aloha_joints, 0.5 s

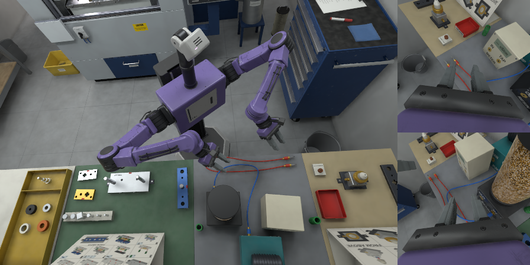R joints 141 64 66 135 69 65 31, 463 -122 223, 65 36 -67, 48 -88 0, 36. L joints 144 38 55 123 53 81 69, 534 144 198, 73 12 -67, 15 -99 -1, 37. Torso joints 674. Base. Camera 669 -303 1113, -41 19 -89, 59 80 -11
[2.509, 0.671, 0.961, 2.140, 0.929, 1.408, 1.204, 0.39, 2.468, 1.118, 1.144, 2.364, 1.213, 1.131, 0.541, 0.38, 0.674, 0.000, 0.000, 0.000]

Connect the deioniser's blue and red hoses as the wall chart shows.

[2.426, 0.446, 0.905, 2.044, 0.835, 1.602, 1.491, 0.39, 2.468, 1.116, 1.145, 2.364, 1.213, 1.131, 0.542, 0.38, 0.674, 0.000, 0.000, 0.000]
